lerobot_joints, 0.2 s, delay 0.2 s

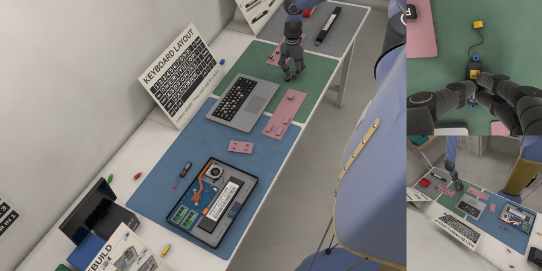R joints 86 90 -119 100 -57 -6 -64, 459 -757 30, 1 0 -100, -95 30 -1, 1, tips 0 -10 176, 15 13 178, -15 14 178. Torso joints 819. Base. Camera 207 581 1239, 33 -55 -77, -92 -35 -14
{"j1.pos": 86.2, "j2.pos": 90.4, "j3.pos": -118.9, "j4.pos": 100.3, "j5.pos": -57.0, "j6.pos": -5.8, "j7.pos": -64.1, "grip.pos": 1, "thumb_x.pos": 0.0, "thumb_y.pos": -10.0, "thumb_z.pos": 176.5, "index_x.pos": 15.2, "index_y.pos": 13.0, "index_z.pos": 177.8, "middle_x.pos": -15.2, "middle_y.pos": 13.6, "middle_z.pos": 177.9, "t1.pos": 819.4, "forward.pos": 0.0, "left.pos": 0.0, "turn_left.pos": 0.0}

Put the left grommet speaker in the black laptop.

{"j1.pos": 86.3, "j2.pos": 90.7, "j3.pos": -118.6, "j4.pos": 100.5, "j5.pos": -57.6, "j6.pos": -5.8, "j7.pos": -64.1, "grip.pos": 0, "thumb_x.pos": 0.0, "thumb_y.pos": -0.7, "thumb_z.pos": 171.8, "index_x.pos": 15.2, "index_y.pos": 1.5, "index_z.pos": 174.7, "middle_x.pos": -15.2, "middle_y.pos": 3.6, "middle_z.pos": 174.9, "t1.pos": 819.3, "forward.pos": 0.0, "left.pos": 0.0, "turn_left.pos": 0.0}
